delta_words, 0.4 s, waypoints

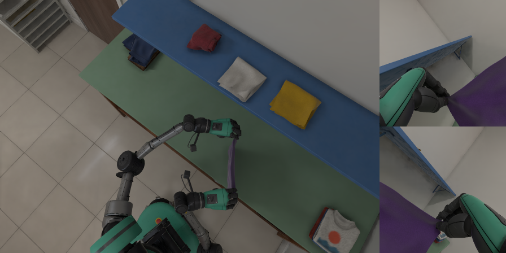R 174 928 -17, 72 69 7, 69 -72 6, 0, tips 16 42 125, 22 54 126, 5 46 125, -12 47 122, -28 48 110. L 201 931 214, 71 70 -10, -69 71 10, 0, tips 11 -39 125, 20 -47 124, 4 -49 126, -13 -47 121, -28 -49 109. Base. Camera 1219, 0 96 27, 100 0 0

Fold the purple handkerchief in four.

R right 0t500514495i498488495m500497498r500500500l500500500 L right 0t505483494i500506497m500506497r500500500l500499500 B496601417
